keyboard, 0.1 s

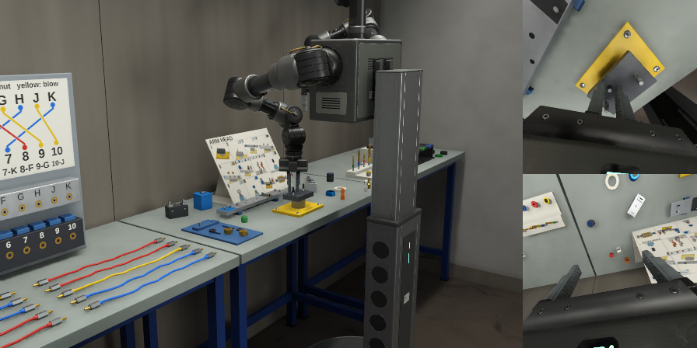R 232 251 2530, 0 100 0, -61 0 -79, 110. L 121 525 2080, 0 100 0, 99 0 -14, 20. Base. Camera 613, 0 22 98, 100 1 0

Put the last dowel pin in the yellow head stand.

L> a4 r11 s3
